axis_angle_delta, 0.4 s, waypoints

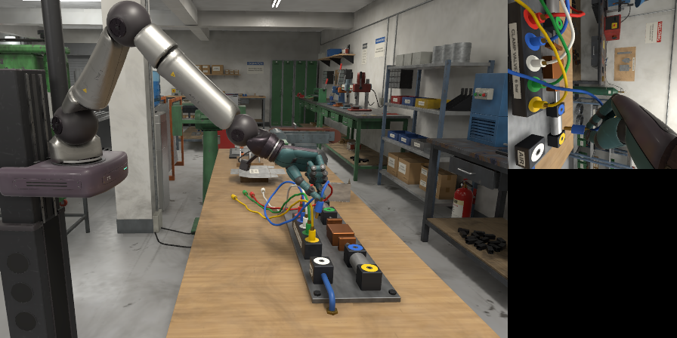R 717 -172 187, 48 -55 -69, 80 60 8, 0, tips 14 37 125, 17 54 126, 7 44 66, -10 42 59, -22 41 53. Base. Camera 604 -1061 450, -4 97 -22, 100 5 1

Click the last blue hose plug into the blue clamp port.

position: 8.9 0.2 -4.6; rotation: -0.76 -0.65 0.02 9.5; thumb: 0.1 1.2 -0.4; index: 0.2 -1.1 -0.4; middle: 0.0 0.0 0.1; ring: 0.0 0.0 0.1; little: 0.1 0.0 0.0
base: 0.0 0.0 0.0
